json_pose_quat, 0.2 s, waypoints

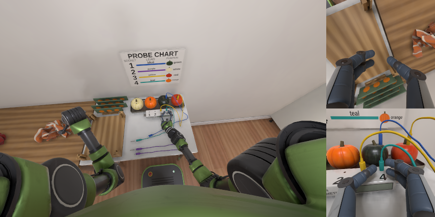R 555 -78 921, 99 -9 -5, -9 -99 8, 18, tips 0 -17 145, 12 18 147, -12 18 146. L 420 493 1044, 0 20 -98, 45 88 18, 26, tips 0 22 145, 12 -21 147, -12 -21 147. Base. Camera 103 -6 1701, 54 -5 -84, -10 -100 0
{"right": {"position": [0.555, -0.078, 0.921], "rotation": [0.058, 0.724, -0.004, 0.688], "gripper": 0.018, "thumb": [0.000, -0.017, 0.145], "index": [0.012, 0.018, 0.147], "middle": [-0.012, 0.018, 0.146]}, "left": {"position": [0.420, 0.493, 1.044], "rotation": [0.024, -0.229, -0.968, -0.099], "gripper": 0.026, "thumb": [0.000, 0.022, 0.145], "index": [0.012, -0.021, 0.147], "middle": [-0.012, -0.021, 0.147]}, "base": [0.000, 0.000, 0.000]}

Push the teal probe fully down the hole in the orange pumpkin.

{"right": {"position": [0.494, -0.066, 0.938], "rotation": [-0.010, 0.726, -0.035, 0.687], "gripper": 0.021, "thumb": [0.000, -0.020, 0.145], "index": [0.012, 0.019, 0.147], "middle": [-0.012, 0.020, 0.146]}, "left": {"position": [0.419, 0.492, 1.044], "thumb": [0.000, 0.022, 0.146]}}
